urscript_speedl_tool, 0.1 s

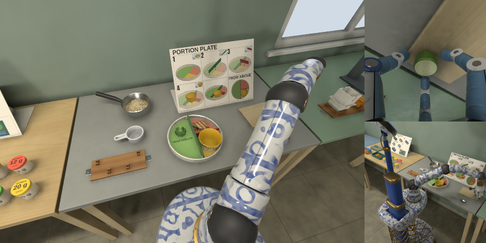R 508 598 593, 8 99 9, -43 -5 90, 58, tips 0 -37 147, 32 18 146, -32 18 147. Base. Head -15 49. Camera 632, 0 76 65, 100 0 0

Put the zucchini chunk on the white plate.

speedl(in_tool([0.000, 0.000, 0.000, 0.00, 0.00, 0.00]), a=5)
rq_move(166)
set_thumb([0.000, 0.020, 0.000])
set_index([-0.020, -0.010, 0.000])
set_middle([0.020, -0.020, 0.000])
set_base([0.000, 0.000, 0.00])
set_head([0.00, 0.00])
